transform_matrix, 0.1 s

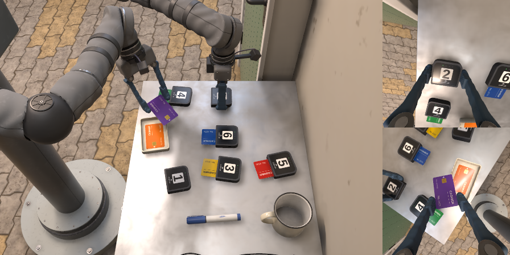R 511 63 892, 31 -20 -93, -67 -74 -7, 53. L 693 157 838, 0 0 -100, 15 -99 0, 68. Camera 778 -561 1702, -15 55 -82, 98 19 -5
right matrix: 0.673 -0.670 0.314 0.511 -0.643 -0.740 -0.198 0.063 0.364 -0.069 -0.929 0.892; gripper: 0.053
left matrix: 0.989 0.147 -0.001 0.693 0.147 -0.989 -0.004 0.157 -0.002 0.004 -1.000 0.838; gripper: 0.068

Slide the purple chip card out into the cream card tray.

right matrix: 0.552 -0.808 0.206 0.513 -0.787 -0.587 -0.190 0.038 0.274 -0.057 -0.960 0.894; gripper: 0.047
left matrix: 0.989 0.147 -0.001 0.693 0.147 -0.989 -0.004 0.156 -0.002 0.004 -1.000 0.838; gripper: 0.060
